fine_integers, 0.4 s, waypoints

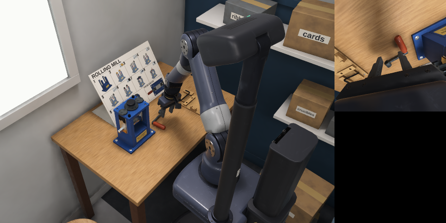R 495 -150 78, 17 4 -98, 9 99 6, 45. Base. Camera -315 681 1171, 51 -52 -68, -72 -69 0
49489,-15043,7803,1369,29712,751,4549,0,0,0

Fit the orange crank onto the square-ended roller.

48643,-10793,7002,-2357,30302,146,4549,16,-3,1
